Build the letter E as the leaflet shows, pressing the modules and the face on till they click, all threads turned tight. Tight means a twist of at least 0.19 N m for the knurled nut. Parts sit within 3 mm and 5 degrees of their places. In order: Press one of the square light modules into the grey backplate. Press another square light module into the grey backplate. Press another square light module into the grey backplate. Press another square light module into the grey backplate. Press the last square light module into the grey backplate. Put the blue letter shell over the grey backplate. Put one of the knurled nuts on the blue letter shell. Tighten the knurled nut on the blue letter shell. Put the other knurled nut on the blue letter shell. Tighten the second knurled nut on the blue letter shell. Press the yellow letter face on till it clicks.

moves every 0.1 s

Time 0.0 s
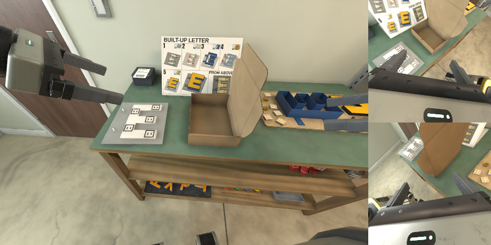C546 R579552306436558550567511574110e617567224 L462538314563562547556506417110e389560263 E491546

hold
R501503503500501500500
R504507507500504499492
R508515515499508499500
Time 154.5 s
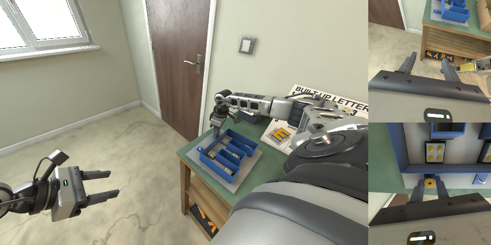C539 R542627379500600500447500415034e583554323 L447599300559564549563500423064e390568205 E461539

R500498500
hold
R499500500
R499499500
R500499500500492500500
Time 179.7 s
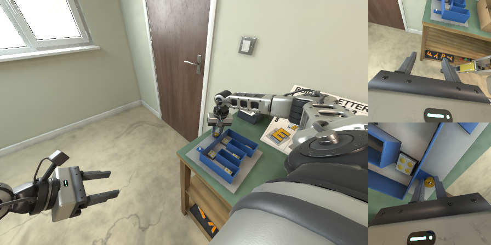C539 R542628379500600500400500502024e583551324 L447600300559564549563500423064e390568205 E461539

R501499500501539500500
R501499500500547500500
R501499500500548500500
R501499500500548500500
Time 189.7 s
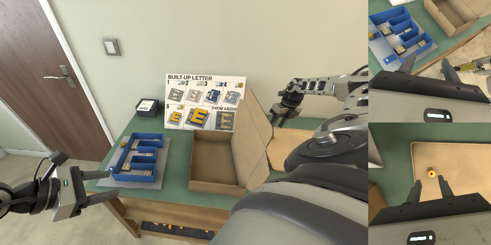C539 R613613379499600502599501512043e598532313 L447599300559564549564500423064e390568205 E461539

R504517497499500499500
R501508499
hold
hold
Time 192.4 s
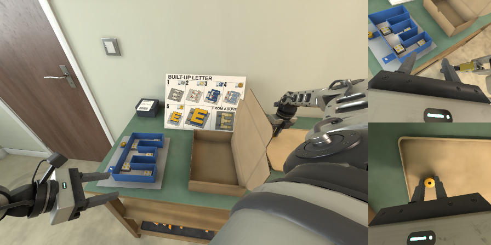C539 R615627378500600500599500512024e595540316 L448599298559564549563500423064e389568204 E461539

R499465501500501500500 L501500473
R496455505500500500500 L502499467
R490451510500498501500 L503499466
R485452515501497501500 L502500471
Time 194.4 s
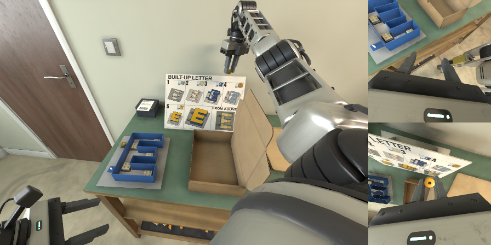C539 R551555410497600509594500535024e557526338 L449599280559565548563500422064e387564187 E461539

R446501504
R446503502
R446504500
R446506497501500501500
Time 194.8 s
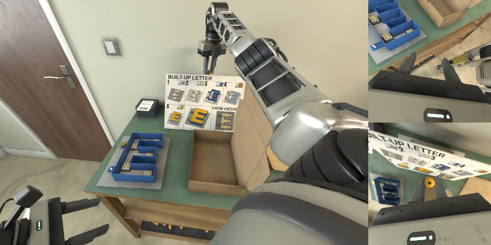C539 R525557411497599510593500536024e544525339 L449599280559565548563500422064e388564187 E461539

R447508495
R448509494
R448510492500501500500
R460508492
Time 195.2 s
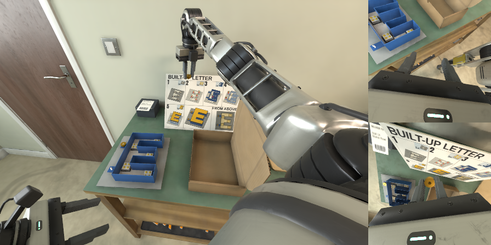C539 R502561408497599510594500535024e533528339 L449599280559565548563500422064e388564187 E461539

R481504496
hold
R501500500
hold
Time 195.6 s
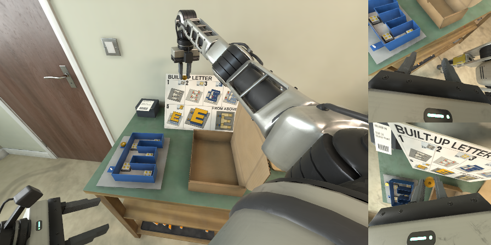C539 R500561407496599510594500535024e530528339 L449599280559565548563500422064e387564187 E461539

hold
R479506494499501500500
R458512488499502500500
R448515485500502499500
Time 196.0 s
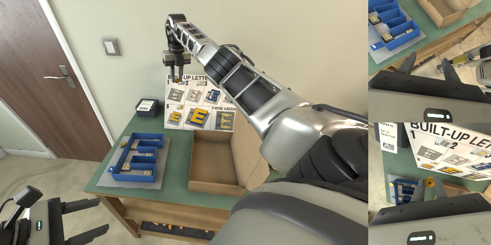C539 R488565404497600509594500533024e525529338 L449599280559565548563500422064e388564187 E461539

R450515483500503500500
R453516481499503500500
R454517479499503500500
R454516477499503500500
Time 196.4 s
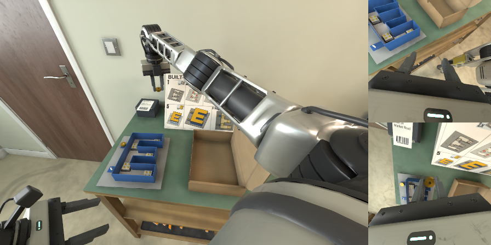C539 R467572395498600509596500529024e512531334 L449599280559565548563500422064e388564187 E461539

R455515474499504500500
R457514471499505500500
R459514468499505500500
R462513465499505500500
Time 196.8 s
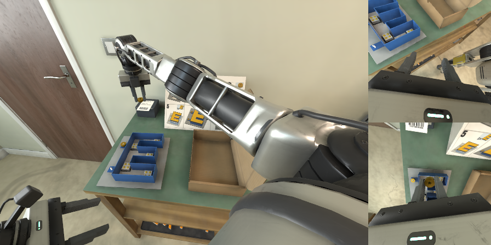C539 R449579382498600507598500522024e501533328 L449599280559565548563500422064e388564187 E461539

R465512462498505500500
R468510458498506500500e488520491
R472509454498507500500e492523493
R477508452498507500500
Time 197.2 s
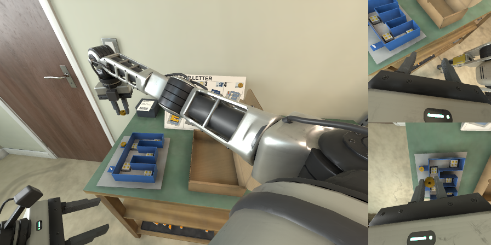C539 R435583363499600505599500512024e497542325 L449599280559565548563500422064e388565187 E461539

R480507450498507500500
R481510450497507500500
R482513451497507500500
R484521454497507499500e494516490
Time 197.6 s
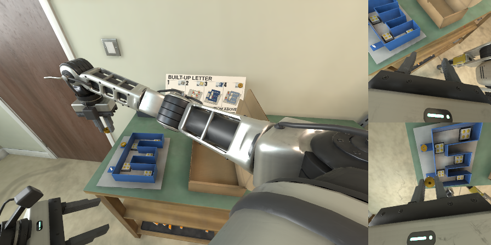C539 R427588341500600502600500502024e495551321 L449600280559565548563500422064e388564187 E461539

R486529459498507499500
R490539472498505500500
R494547484499503501500
R498549494
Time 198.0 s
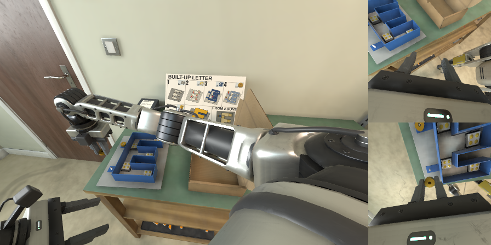C539 R423606331500600500600500495024e493559316 L449599280559565548563500422064e387564187 E461539

R499545498500501500500
R500533500
R501520500
R500508501
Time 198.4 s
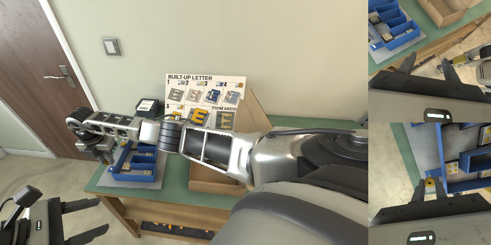C539 R423619331500600500600500494024e493564314 L449599280559565548563500422064e387564187 E461539

hold
hold
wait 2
R501501498
R501503497
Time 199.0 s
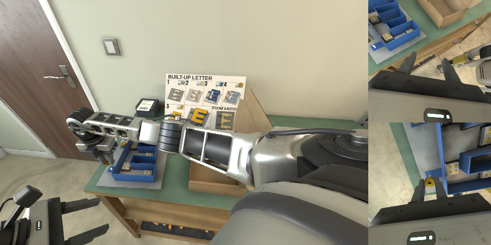C539 R423619330500600500600500494024e494565314 L449599280559565548563500422064e387564187 E461539

R501506498
R500507499
R500508499
R500508500
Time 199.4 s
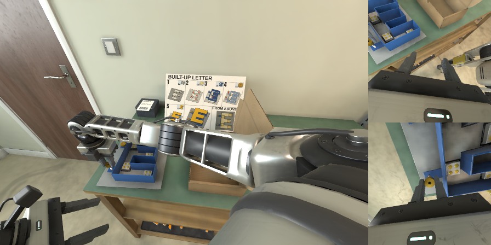C539 R424622330500600500600500494024e494566313 L449599280559565548563500422064e387564187 E461539

R500506500
R500504500
R500504500
R500504500
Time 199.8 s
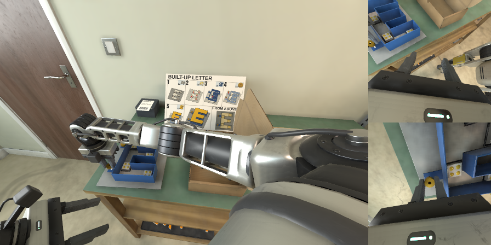C539 R424624330500600500600500494024e494566312 L449599280559565548563500422064e387564187 E461539

R500505500
R500506500
R500505500
R500504500
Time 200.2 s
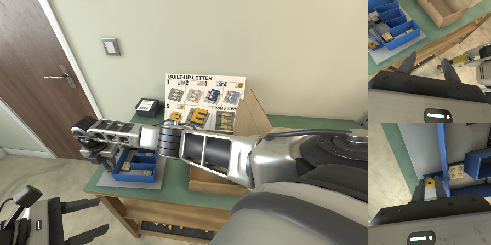C539 R424626330500600500600500494024e493567312 L449599280559565548563500422064e387564187 E461539

R500503500
hold
hold
R500502499500519501500
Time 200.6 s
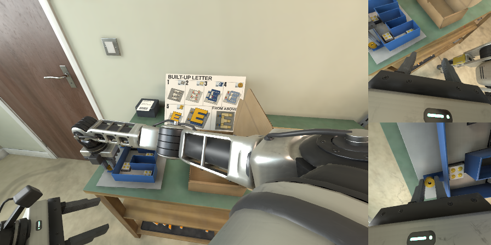C539 R423626330500600500600500491024e493567312 L449599280559565548563500422064e387564187 E461539

R500502499499539501500
R500502499499547500500
R500502499499548500500
R500502499499548500500
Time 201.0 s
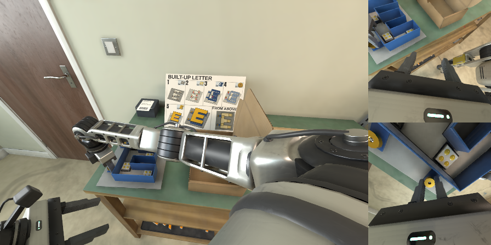C539 R424627330500600500571500430024e493568311 L449599280559565548563500422064e387564187 E461539

R500502499499548500500e498506493
R500502499499548500500
R500502499499544500500
R500502499499528500500
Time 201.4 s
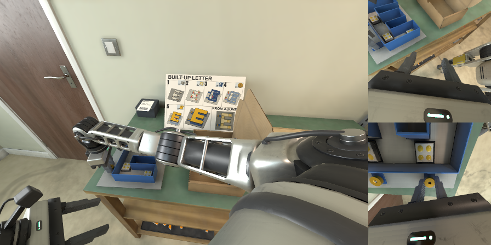C539 R424627330499600500519500402024e493571309 L449599280559565548563500422064e387564187 E461539

hold
hold
R500502499499501500500
hold
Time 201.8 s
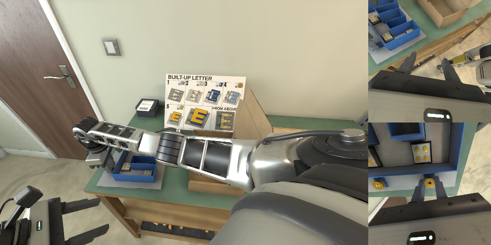C539 R424627330499600500509500400024e493571308 L449599280559565548563500422064e387564187 E461539

hold
R500500500500500500500
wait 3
R500500500500500500510
R500500500500500500508
hold
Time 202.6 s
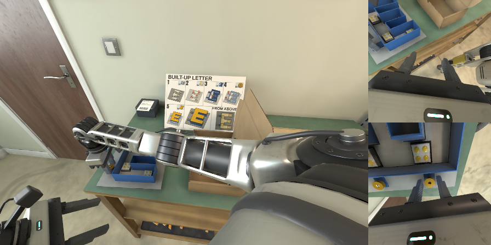C539 R424627330499600500509500400033e493571308 L449599280559565548563500422064e388564187 E461539

hold
hold
R499501500
R499502499500499499500
R499502499500482499500
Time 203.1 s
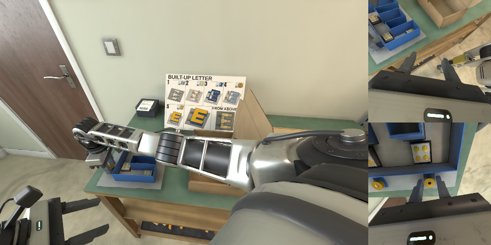C539 R424627330500600500510500400032e492571308 L449599280559565548563500422064e388564187 E461539

R500501500500461500500
R500500501500451500500
R500500500499449500500
R500500500499448500500
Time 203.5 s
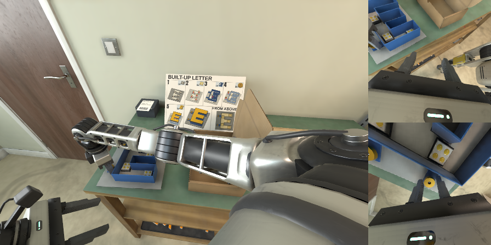C539 R423628329500600499569499428032e492568310 L449599280559565548563500422064e388564187 E461539

R500500500500448500500
R500500500500448501500
R500500500500448501500
R500500500500448500500
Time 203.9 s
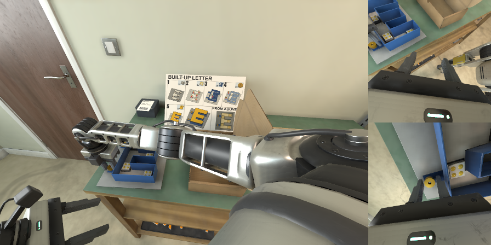C539 R423628330500600500600500498032e493567312 L449599280559565548563500422064e388564187 E461539

R500500500500448500500
R500500500499448500500e500499500
R500500501499448500500
R500500499500448501500
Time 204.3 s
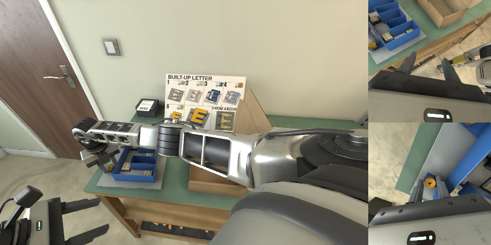C539 R423628330501600499572500570032e493565312 L449599280559565548563500422064e387564187 E461539

R500500500500448501500
R500500500500448500500
R500500500500448500500
R500500500500448500500
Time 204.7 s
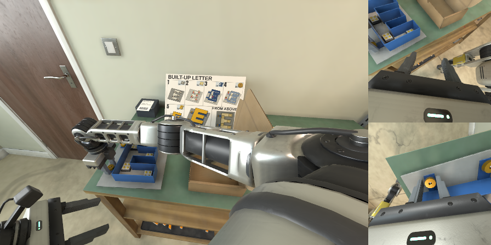C539 R423628329500600500511500599032e493564314 L449599280559565548563500422064e388564187 E461539

R500500500499449500500
R500500500499449500500
R500500500500448501500
R500500501500448501500
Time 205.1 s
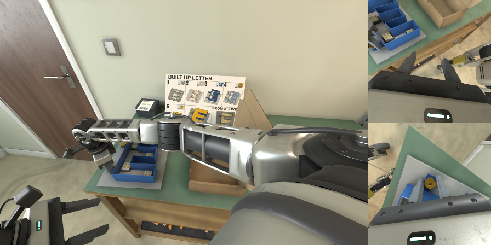C539 R423628329500600500431500572032e493562315 L449599280559565548563500422064e388564187 E461539

R500500501500448500500
R500500499500448500500
R500500499499448500500
R500499500499448500500e499500499
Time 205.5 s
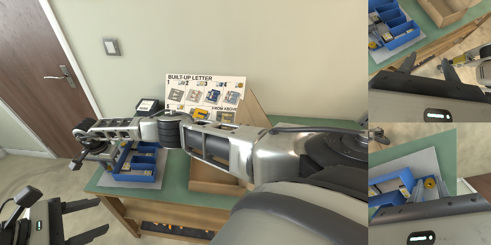C539 R424628330500600500400500502032e493560316 L449599280559565548563500422064e388564187 E461539

R499499500500448500500
R500501500500448500500
R500500500500449500500
R500500500500466501500
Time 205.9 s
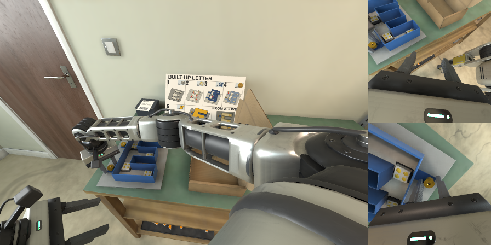C539 R423627330501600500427500431032e493560316 L449599280559565548563500422064e388564187 E461539

R500500500500487500500
hold
R500500500500500500500
hold
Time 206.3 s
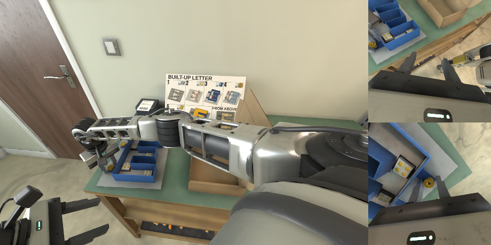C539 R423627330500600500436500423032e493560316 L449599280559565548563500422064e388564187 E461539

R500500500500500500468
R500499500
R501498501500502501500
R501498501500518501500
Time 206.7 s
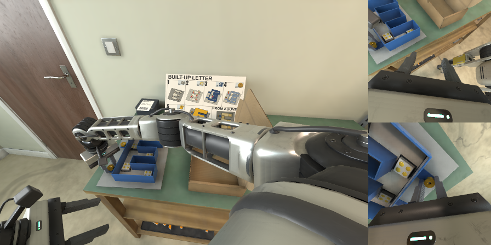C539 R424627330500600500435500424025e494560316 L449599280559565548563500422064e388564187 E461539

R501498501500538500500
R501498500500550500500
R501498500500552500500
R501498500499552500500
